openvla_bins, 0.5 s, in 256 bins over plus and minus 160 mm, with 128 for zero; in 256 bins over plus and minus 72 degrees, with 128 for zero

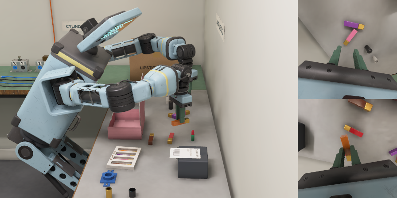R 136 85 1729, 3 93 37, -45 -32 83, 18. L 182 -34 2001, 2 93 37, -75 -23 62, 36. Base. Camera 818, -2 -93 -36

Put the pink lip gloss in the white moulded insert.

128 128 128 128 128 128 34 118 162 136 129 161 141 84 128 128 128
